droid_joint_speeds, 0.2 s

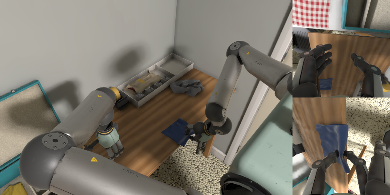R joints 86 32 -124 137 -77 -62 17, 411 -167 26, 57 1 -82, -82 -2 -57, 0, tips 0 -11 146, 23 89 140, 0 7 148, -23 89 140. L joints 113 32 -123 101 -65 11 -22, 560 194 134, 7 0 -100, 100 2 7, 49, tips 0 34 145, 23 -33 147, 0 -32 147, -23 -33 147. Torso joints 705. Base. Camera 96 406 886, 53 -49 -69, -70 -72 -3

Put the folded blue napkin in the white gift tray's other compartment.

[0.47, -0.23, -0.17, 0.22, -0.13, 0.31, 0.50, 1.00, 0.000, 0.000, 0.000, 0.000, -0.006, 0.002, 0.000, 0.000, 0.000, 0.000, 0.000, 0.000, 0.05, 0.00, 0.02, 0.01, -0.03, 0.04, 0.00, 0.61, 0.000, 0.000, 0.000, 0.000, 0.000, 0.000, 0.000, 0.000, 0.000, 0.000, 0.000, 0.000, -0.025, 0.000, 0.000, 0.00]
